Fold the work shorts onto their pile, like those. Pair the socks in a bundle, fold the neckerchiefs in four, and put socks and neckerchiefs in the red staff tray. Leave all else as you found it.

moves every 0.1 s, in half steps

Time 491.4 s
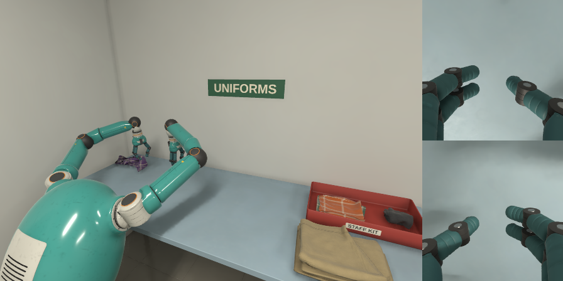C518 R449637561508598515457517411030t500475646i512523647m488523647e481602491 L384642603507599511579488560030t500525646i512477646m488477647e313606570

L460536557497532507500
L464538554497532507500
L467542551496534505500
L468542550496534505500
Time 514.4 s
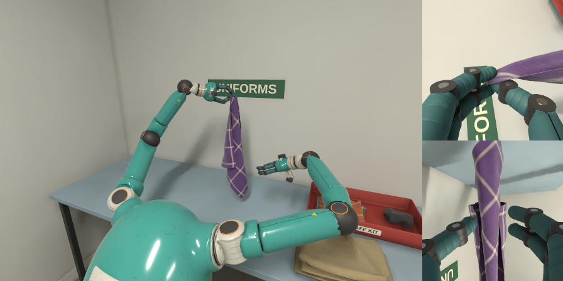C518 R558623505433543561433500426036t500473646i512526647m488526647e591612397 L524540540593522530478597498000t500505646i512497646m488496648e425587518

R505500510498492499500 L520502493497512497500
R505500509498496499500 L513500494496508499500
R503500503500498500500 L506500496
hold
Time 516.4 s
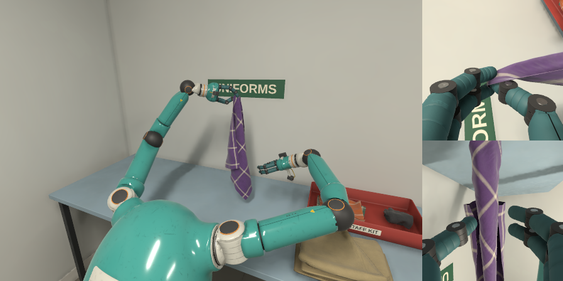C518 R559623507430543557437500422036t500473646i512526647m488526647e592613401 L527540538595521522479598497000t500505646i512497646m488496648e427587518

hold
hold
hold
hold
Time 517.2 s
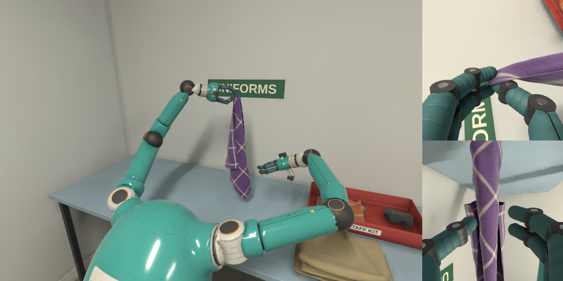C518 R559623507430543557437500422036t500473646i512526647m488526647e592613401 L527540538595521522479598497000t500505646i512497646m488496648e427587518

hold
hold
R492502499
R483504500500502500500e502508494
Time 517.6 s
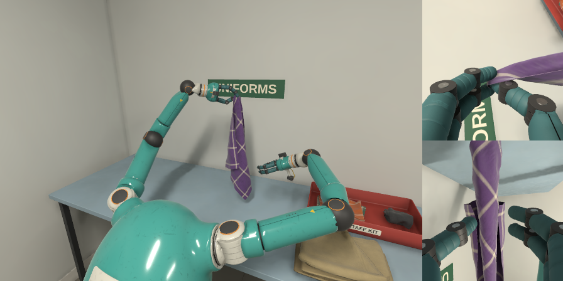C518 R558623507430543557437500422036t500473646i512526647m488526647e592613401 L528540538595521522479598497000t500505646i512497646m488496648e427587518

R472504500499506497500e503510493
R465504501500506500500
R460504504500506500500
R461504506500508500500
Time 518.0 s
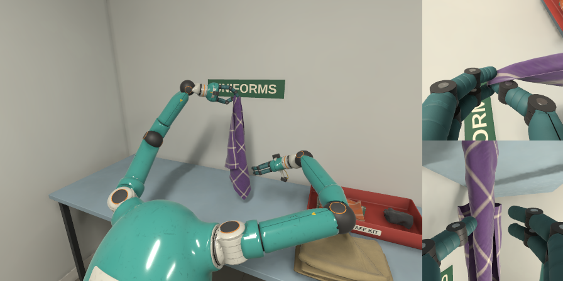C518 R551624508433544559434500425036t500473646i512526647m488526647e592614400 L527540538595521522479598497000t500505646i512497646m488496648e427587518

R462504509500508500500
R462504509500506500500
R463504513500506500500
R466504517
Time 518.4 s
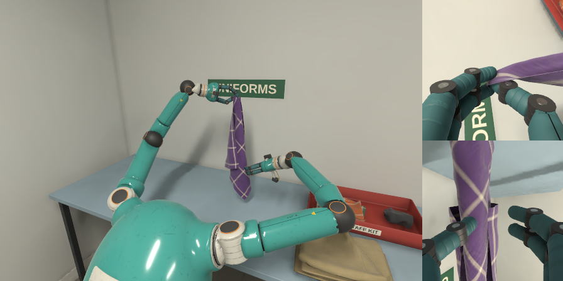C518 R543625510436544563430500429036t500473646i512526647m488526647e592613400 L527540538595521522479598497000t500505646i512497646m488496648e427587518

R467504519
R466502521
R467500524e495490528
R471502525
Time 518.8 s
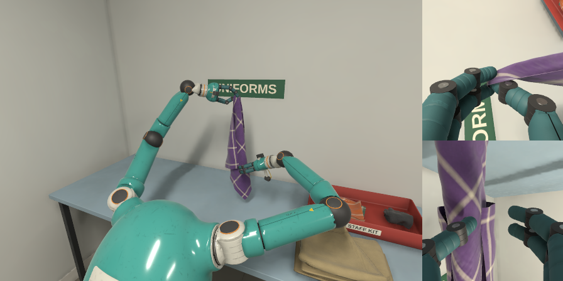C518 R536625514436544563430500429036t500473646i512526647m488526647e591613406 L528540538595521522479598497000t500505646i512497646m488496648e427587518

R479500526
R487500527
R493500523
R498500516
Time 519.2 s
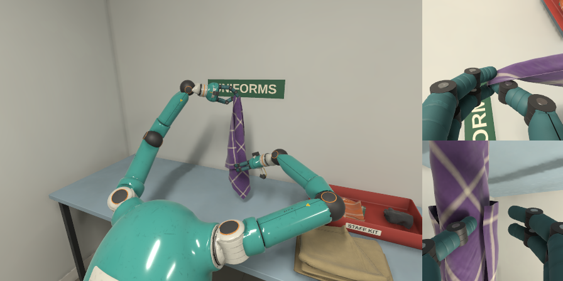C518 R532625520436544563430500429036t500473646i512526647m488526647e590612412 L527540538595521522479598497000t500505646i512497646m488496648e427587518

hold
hold
hold
hold
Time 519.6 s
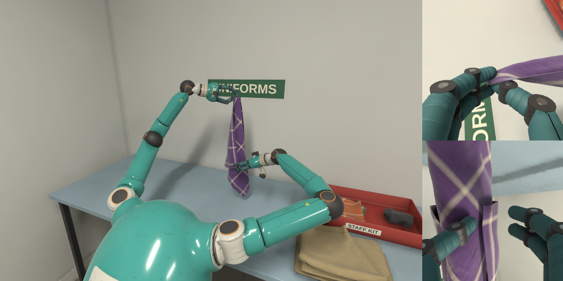C518 R532625521436544563430500429036t500473646i512526647m488526647e590612413 L527540538595521522479598497000t500505646i512497646m488496648e427587518

hold
hold
hold
hold
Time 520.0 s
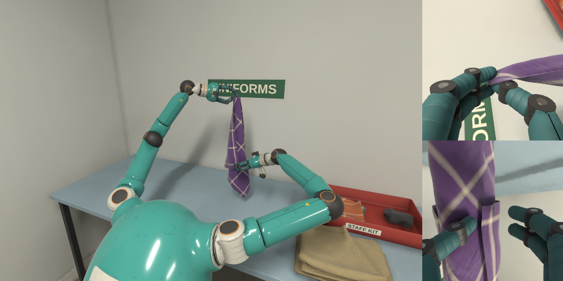C518 R532625521436544563430500429036t500473646i512526647m488526647e590612413 L527540538595521522479598497000t500505646i512497646m488496648e427587518

hold
hold
hold
hold
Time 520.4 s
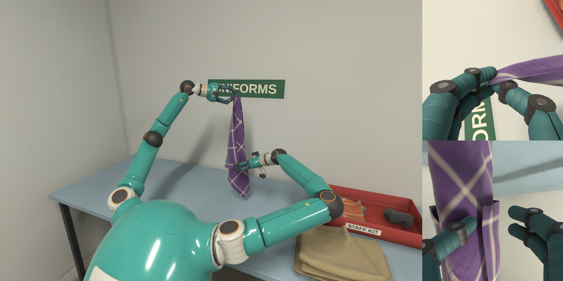C518 R532625521436544563430500429036t500473646i512526647m488526647e590612413 L527540538595521522479598497000t500505646i512497646m488496648e427587518

hold
hold
hold
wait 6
R496500505
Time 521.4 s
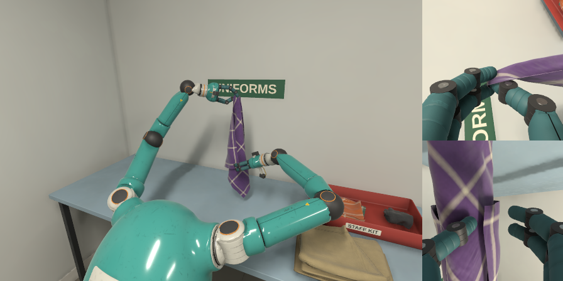C518 R532625521436544563430500429036t500473646i512526647m488526647e590612413 L527540538595521522479598497000t500505646i512497646m488496648e427587518

R493500508500502500500
R487500512
R482500512
R481500510
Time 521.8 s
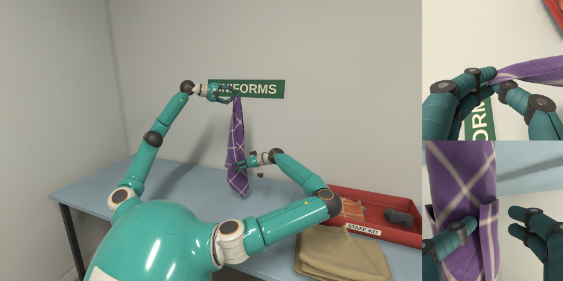C518 R530625523437544564429500429036t500473646i512526647m488526647e590612415 L527540538595521522479598497000t500505646i512497646m488496648e427587518

R484500507
R486500503
R490500503
R496500500
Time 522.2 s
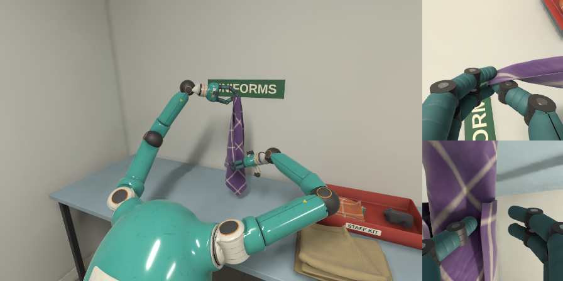C518 R527625524437544564429500430036t500473646i512526647m488526647e589612417 L527540538595521522479598497000t500505646i512497646m488496648e427587518

R498500499
hold
hold
hold
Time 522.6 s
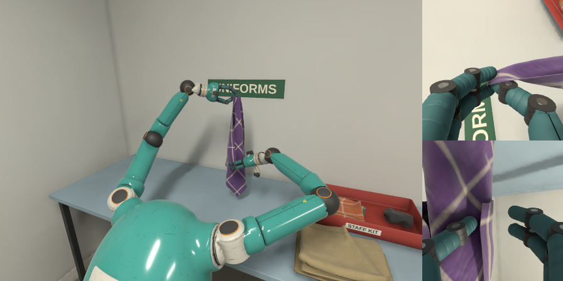C518 R526625524437544564429500430036t500473646i512526647m488526647e589612417 L527540538595521522479598497000t500505646i512497646m488496648e427587518

hold
hold
hold
hold
hold
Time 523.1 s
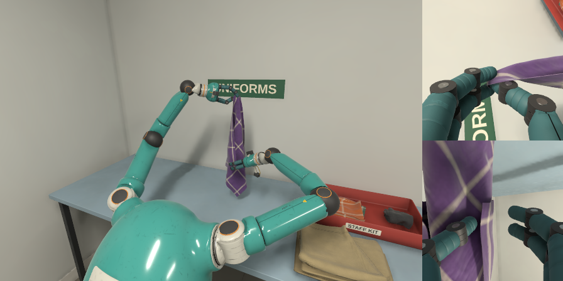C518 R526625524437544564429500430036t500473646i512526647m488526647e589612417 L527540538595521522479598497000t500505646i512497646m488496648e427587518

hold
hold
hold
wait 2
R494500504t500502500i500497500m500498500
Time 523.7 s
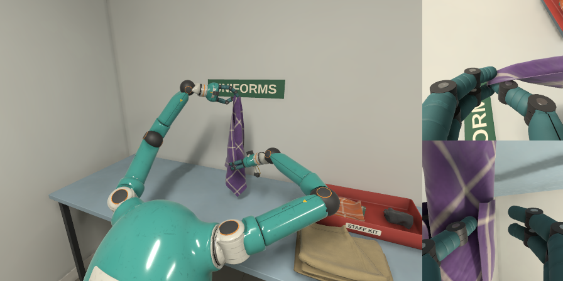C518 R527625524437544564429500430036t500473646i512526647m488526647e589612417 L527540538595521522479598497000t500505646i512497646m488496648e427587518

R491500507t500506500i500494500m500495500
hold
R497500501t500506500i500494500m500495500
Rt500506500i500494500m500495500
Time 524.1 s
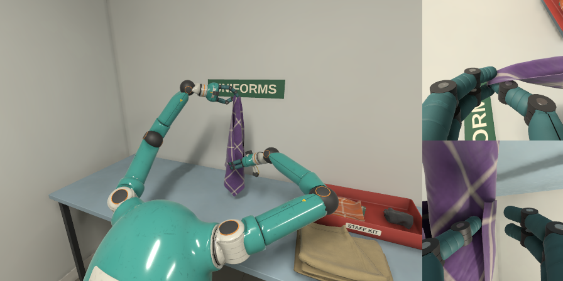C518 R525625525437544564429500430025t500479646i512520647m488521647e589611418 L527540538595521522479598497000t500505646i512497646m488496648e427587518

Rt500506500i500494500m500495500
Rt500506500i500494500m500495500
Rt500506500i500494500m500495500
Rt500506500i500494500m500495500
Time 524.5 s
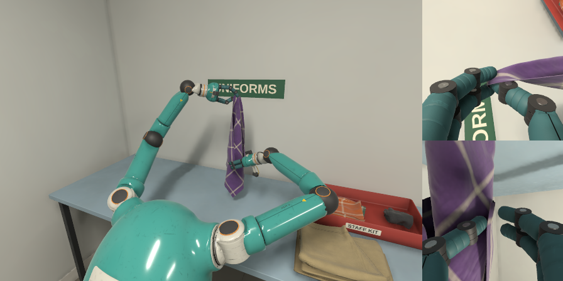C518 R525625525437544564429500430012t500486646i512514647m488516647e589611418 L527540538595521522479598497000t500505646i512497646m488496648e427587518

Rt500506500i500494500m500495500
Rt500506500i500494500m500494500
Rt500506500i500494500m500494500
Rt500506500i500494500m500494500
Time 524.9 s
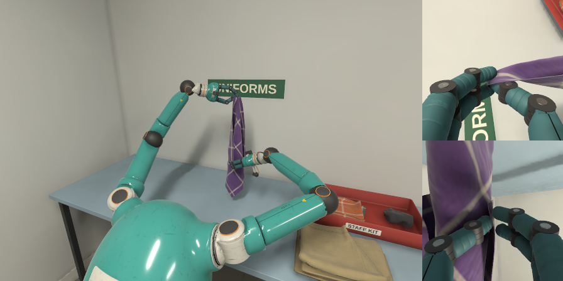C518 R525625525437544564429500430000t500493646i512507647m488510647e589611418 L527540538595521522479598497000t500505646i512497646m488496648e427587518

Rt500506500i500493500m500494500
Ri500494499m500494500
Rt500503499m500493499
Rt500507497i500493497m500495498
